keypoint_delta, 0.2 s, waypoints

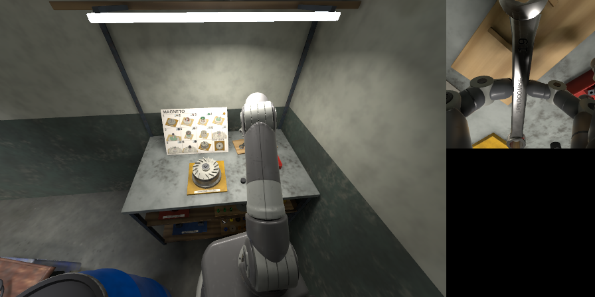R 180 671 759, 0 100 1, 80 0 -60, 13, tips 0 -20 157, 30 98 175, 0 16 159, -30 99 175. Camera 751, 0 70 71, 100 0 0

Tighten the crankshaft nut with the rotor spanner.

R483492476508500485492500511t500513493i500496501m500479488r500499501
